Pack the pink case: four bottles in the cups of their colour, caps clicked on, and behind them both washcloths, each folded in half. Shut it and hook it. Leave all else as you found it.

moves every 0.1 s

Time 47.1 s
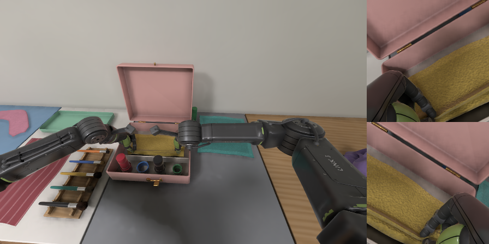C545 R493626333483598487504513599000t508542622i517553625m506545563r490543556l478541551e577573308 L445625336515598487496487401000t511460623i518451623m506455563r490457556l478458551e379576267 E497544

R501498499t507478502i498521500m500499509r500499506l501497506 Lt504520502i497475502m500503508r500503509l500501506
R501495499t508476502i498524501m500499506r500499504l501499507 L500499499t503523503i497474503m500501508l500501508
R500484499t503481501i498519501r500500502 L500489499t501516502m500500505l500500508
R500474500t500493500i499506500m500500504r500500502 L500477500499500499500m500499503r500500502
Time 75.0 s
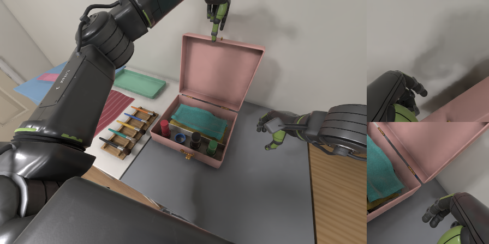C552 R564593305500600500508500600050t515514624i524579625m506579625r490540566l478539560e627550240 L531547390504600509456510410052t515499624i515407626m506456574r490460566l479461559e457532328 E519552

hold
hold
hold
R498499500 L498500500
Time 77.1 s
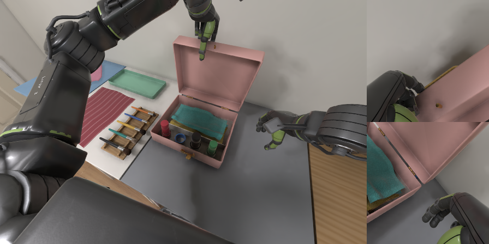C552 R564593306500600500508500600050t515514624i524579625m506579625r490540566l478539560e627551240 L519552367502600503456504410052t515499624i515408625m506456574r490460566l479461559e438536329 E519552

L491497483498500501500
L493497485499500501500
L494497488499500501500
L496494492
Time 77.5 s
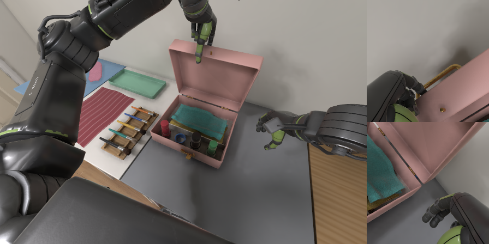C552 R564594306500600500508500600050t515514624i524579625m506579625r490540566l478539560e627551240 L516551361500600501456501410052t515499624i515408625m506456574r490460566l479461559e435535328 E519552

L500487500499500500500
L506478510i499500500
L513478519
L521485527i500499500
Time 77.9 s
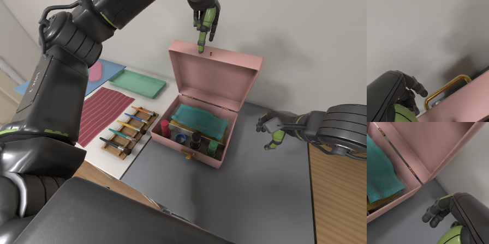C552 R564593306500600500508500600050t515514624i524579625m506579625r490540566l478539560e627551241 L518544365500600500456500410052t515499624i515409625m506456574r490460566l479461559e441531328 E519552

L524494529
L521498526
L514499517
L505499507
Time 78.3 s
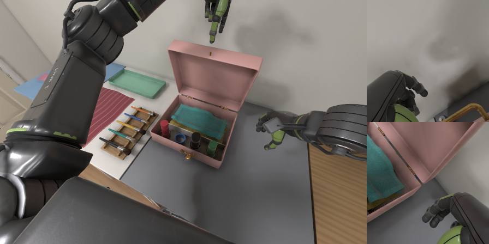C552 R564594306500600500508500600050t515514624i524579625m506579625r490540566l478539560e627551240 L527543376500600499456499410052t515499624i515408625m506456574r490460566l479461559e453529328 E519552

hold
hold
hold
Lt500487500i500513500
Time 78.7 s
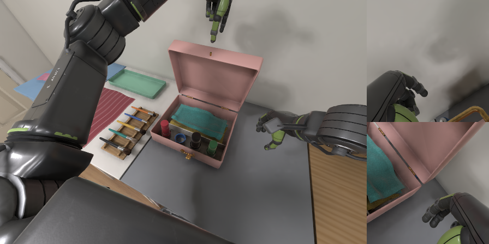C552 R564593306500600500508500600050t515514624i524579625m506579625r490540566l478539560e627551240 L528543376500600500456500410052t515499624i515408625m506456574r490460566l479461559e453529328 E519552

L499500499
L499500499t500487500i500512500e499498499
L499502499t500489500i500512500
L498511499t500490500i500512500
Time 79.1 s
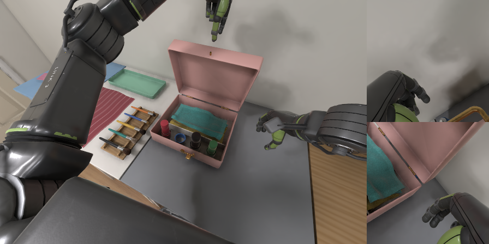C552 R564593306500600500508500600050t515514624i524579625m506579625r490540566l478539560e627550240 L528543376500600500456500410030t515484624i515423625m506456574r490460566l479461559e453529328 E519552

L499521500t500491500i500512500
L499528501t500491500i500505500
L498530500t500500499i500502500
L498527498t500491498i501511497m500500498r500500499l500500499
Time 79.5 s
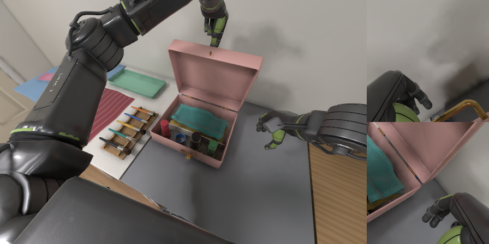C552 R564593306500600500508500600050t515514624i524579625m506579625r490540566l478539560e627550240 L527555377500600500456500410015t515474624i515433625m506456574r490460566l479461559e450536329 E519552

L498522497t500499500i500503500m499500500r500500501l501500500
L498512497t501488498i502511497m500500498r500500499l500500499
Lt502481494i503517493m500500497r500500497l501500497
Lt502478493i503520492r500500497
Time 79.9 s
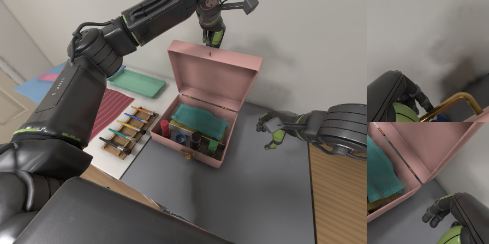C552 R564593306500600500508500600050t515514624i524579625m506579625r490540566l478539560e627550240 L527561376500600500456500410000t516464622i517446622m506456572r490460565l479461558e448539330 E519552

Lt499508502i498489503m500500502r500500502l500500501
Lt498513504m500500502r500500502l500500502
Lt499515504m500500502r500500502
Lt499511502m500500501r500500501l500500501
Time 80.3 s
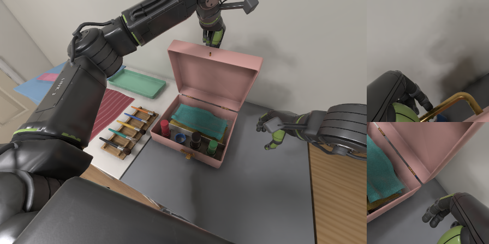C552 R564593306500600500508500600050t515514624i524579625m506579625r490540566l478539560e627550240 L527561376500600500456500410011t515472625i516437625m506456573r490460565l478461559e448539330 E519552

L500498499t500506501
Lt500503500m500500501
L499498499t500501500
Lt501499500
Lt501498500
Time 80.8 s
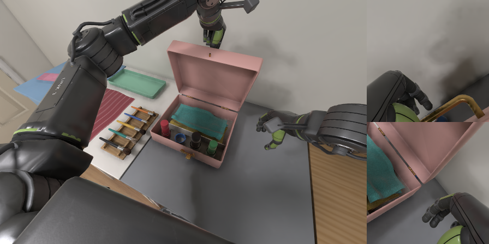C552 R564593306500600500508500600050t515514624i524579625m506579625r490540566l478539560e627550240 L527560376500600500456500410016t515477625i515435625m506456574r490460566l478461559e448539330 E519552

Lt500492499i500504500
Lt500491499
L499500499t500492499
Lt500495500i500504500
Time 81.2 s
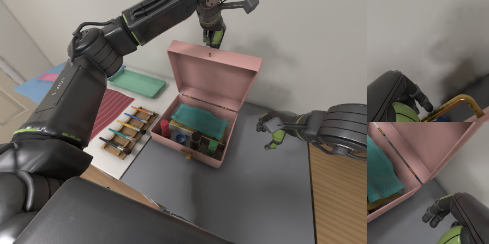C552 R564593306500600500508500600050t515514624i524579625m506579625r490540566l478539560e627550240 L527561376500600500456500410006t515468624i516439625m506456574r490460566l478461559e448539330 E519552

Lt500496500i500504500
Lt500501500
Li501504500
Li501504501
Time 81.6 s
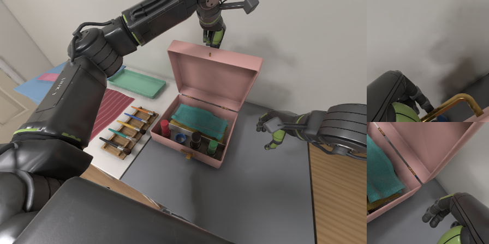C552 R564593306500600500508500600050t515514624i524579625m506579625r490540566l478539560e627550240 L527561376500600500456500410003t515468624i516443625m506456574r490460566l478461559e448539330 E519552

Li500504500
Li500506500
Lt500494499i500505498
Lt500495500i500503500
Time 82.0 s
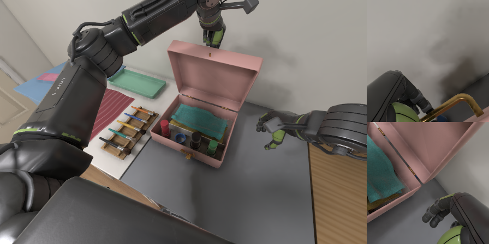C552 R564593306500600500508500600050t515514624i524579625m506579625r490540566l478539560e627550240 L527561376500600500456500410000t515467624i517449625m506456574r490460566l478461559e448539330 E519552

Lt500495500i500501500
Lt500498500i500501500
Lt501494497i501507497m500500498r500499498l501499498
Lt501489496i502512495m500500497r500500497l501499497
L498499497t501489496i502511495m500500497r500500497
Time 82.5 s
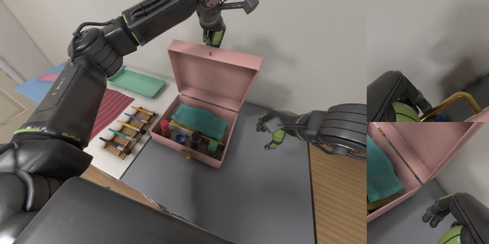C552 R564593306500600500508500600050t515514624i524579625m506579625r490540566l478539560e627550240 L527561376500600500456500410000t515463623i517452624m506456572r490459564l479460558e448539330 E519552

L497497493t501488496i502510496m500500497r500500497l501500498
L494497487m500500497r500500497l501500498
L491497482m500500497l500500498
L489498479i501511495m500500497r500500497l500500498
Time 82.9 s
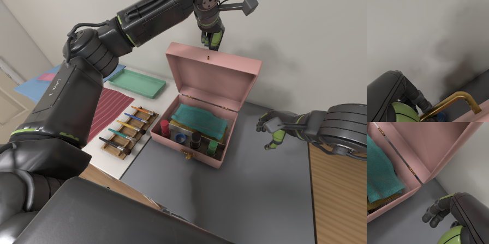C552 R564593306500600500508500600050t515514624i524579625m506579625r490540566l478539560e627550240 L525561371500600501456501410000t515462623i518452624m506456569r490460561l479460555e444540330 E519552

L488500476m500500497l500500498
L487502472m500500497r500499497l500499498
L485504470m500500497l500499498
L484507468m500500497r500499498l500499498
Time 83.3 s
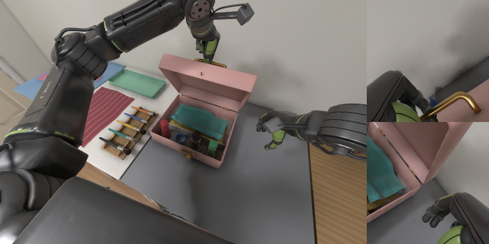C552 R564593306500600500508500600050t515514624i524579625m506579625r490540566l478539560e627550240 L520562360501600501456501410000t515462623i517453624m506456565r490459558l478459553e437542329 E519552

L484510466m500499498r500499498
L484513466l500499499
L484517467m500499499r499499499
L484519468r499498499
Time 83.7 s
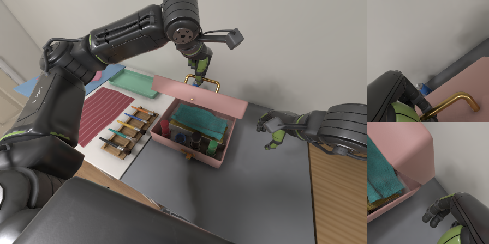C552 R564593306500600500508500600050t515514624i524579625m506579625r490540566l478539560e627550240 L513569346501600501456501410000t515462623i517452624m506455563r490458556l478458551e428546328 E519552

L485521470
L486523473
L488524475
L489523478
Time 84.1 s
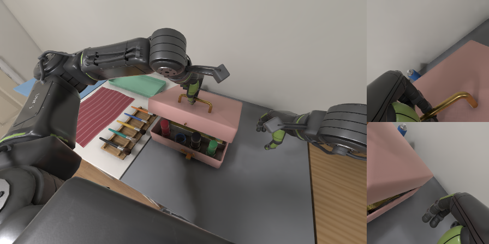C552 R564593306500600500508500600050t515514624i524579625m506579625r490540566l478539560e627550240 L508578335501600501456502410000t515462623i517452624m506455563r490457556l478458551e422551326 E519552

L491522481
L493521484
L494519487
L495515490
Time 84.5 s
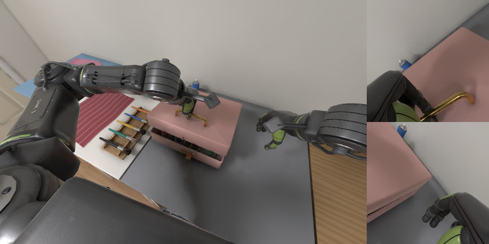C552 R564593306500600500508500600050t515514624i524579625m506579625r490540566l478539560e627550240 L504589328501600501456501410000t515462623i517452624m506455563r490457556l478458551e419557325 E519552

L496511492500500500500
L497508495501500500500
L498506496502500499500
L499504497
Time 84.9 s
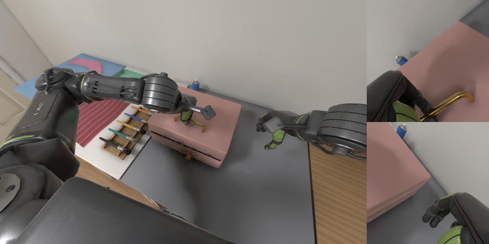C552 R564593306500600500508500600050t515514624i524579625m506579625r490540566l478539560e627550240 L503595326502600503457503410000t515462623i517451624m506455563r490457556l478458551e418560324 E519552

L499502498
L499501498
L499501498
L499501498
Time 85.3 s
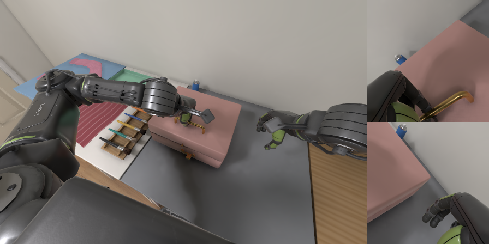C552 R564593306500600500508500600050t515514624i524579625m506579625r490540566l478539560e627550240 L503596325502600503457503410000t515462623i517452624m506455563r490457556l478458551e418561324 E519552

L499501498
L499501498
hold
L499500498
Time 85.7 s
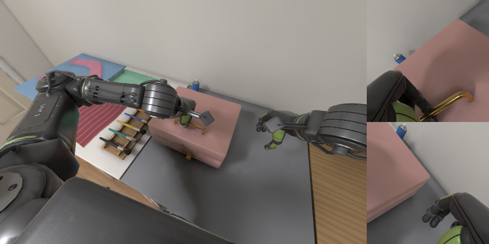C552 R564593306500600500508500600050t515514624i524579625m506579625r490540566l478539560e627550240 L503597325502600503457503410000t515462623i517452624m506455563r490457556l478458551e418561323 E519552

L499501498
L499502498
L499502498
L499503498
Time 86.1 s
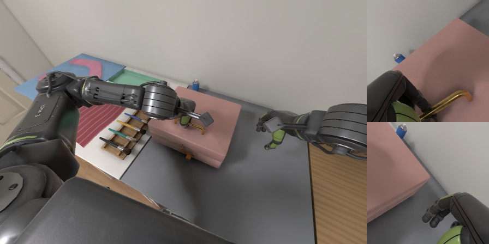C552 R564593306500600500508500600050t515514624i524579625m506579625r490540566l478539560e627551241 L503598325502600503457503410000t515462623i517452624m506455563r490457556l478458551e418562323 E519552

L499503498
hold
L499500498
L499499499
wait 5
L500498499t501494497i501506497m500501502r500501501l500500501
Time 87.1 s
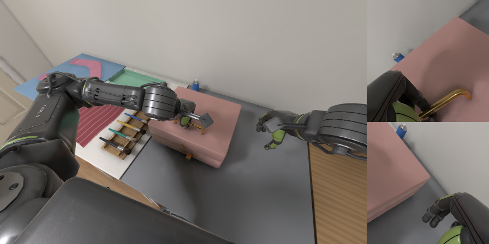C552 R564593306500600500508500600050t515514624i524579625m506579625r490540566l478539560e627550241 L502599325502600503457503410000t515461623i517452624m506455563r490457556l478458551e417562323 E519552

Lt501505500i500492501m500501505
L499497499t500514501i498480502m500501510r500502505l501503505
L499497499t500516501i498477501m500500508r500502509l501502505
L500496499t500512501i498483501m500500506
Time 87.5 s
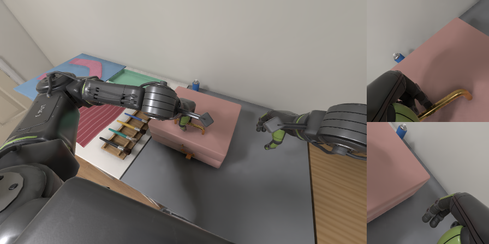C552 R564593306500600500508500600050t515514624i524579625m506579625r490540566l478539560e627551241 L502598325502600503456503410011t515472624i516436626m507456571r490459561l478461555e418562323 E519552

L500486500l500500502
L501474501500501500500r500500502l500500502
L507470507500505500500m500500501
L516471514500510500500l501500502
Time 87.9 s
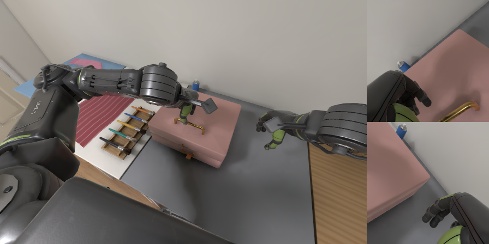C552 R564593306500600500508500600050t515514624i524579625m506579625r490540566l478539560e627551241 L505588327502600503452503412021t515478624i515428626m507456574r490460566l478460558e419557325 E519552

L526473524500516500500
L532477531500520500500
L529487529500517500500
L521497521500511500500
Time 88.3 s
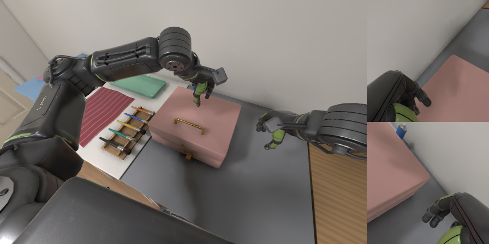C552 R564593306500600500508500600050t515514624i524579625m506579625r490540566l478539560e627550241 L517580339501600501431501427021t515478624i515428626m507456574r490460566l479461559e425554327 E519552

L510500510500505499500t500499501
hold
L499499499t500499500
L499500499501500500500
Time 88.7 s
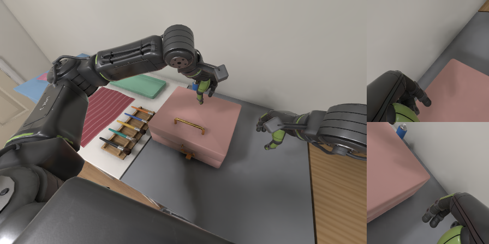C552 R564593306500600500508500600050t515514624i524579625m506579625r490540566l478539560e627550241 L519580340502600501430502429020t515477625i515428626m507456574r490460566l479461559e427555328 E519552

hold
hold
Lt500504501i500495501m499500504
Lt500514502i502483502m499495523
Lt500527501i505473500m498473544
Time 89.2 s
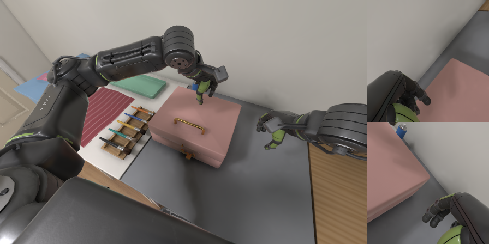C552 R564593306500600500508500600050t515514624i524579625m506579625r490540566l478539560e627550241 L519581340501600502429502429023t515478625i515425627m506456576r490460566l479461559e427555327 E519552

Lt500530498i505473497m498449545
Lt500523497i507482496m499449528
Lm503461508
Lm503481500
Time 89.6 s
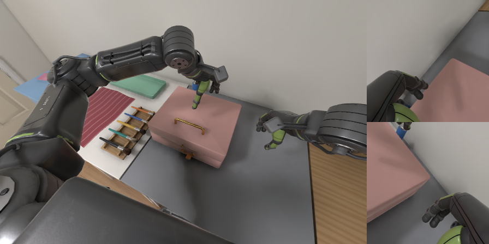C552 R564593306500600500508500600050t515514624i524579625m506579625r490540566l478539560e627550241 L519581340501600502429502429096t515511623i523395624m504403626r490460566l479461559e427555327 E519552

hold
L501499501t500495501i500506501m501507500
L507499512500502500500t500491501i500512501m500512500e506498502
L514501525500504500500t500491501i500514501m500512500e511497503
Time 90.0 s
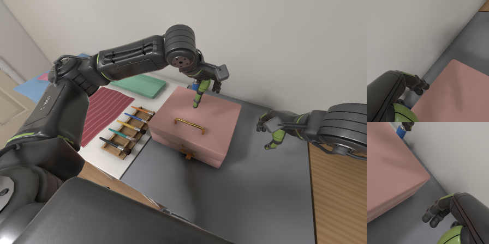C552 R564593306500600500508500600050t515514624i524579625m506579625r490540566l478539560e627550241 L520580343501600502429502430092t515508624i523400625m506402625r490460566l479461559e428554328 E519552

L524504537500507500500t500493500i500505500m500505500
L532508545500509500500t500494500i500504500m500503500
L537515547500511500500t500497501i500501500
L539519545500512499500t500493501i500505500m500505500r500500499l500500499
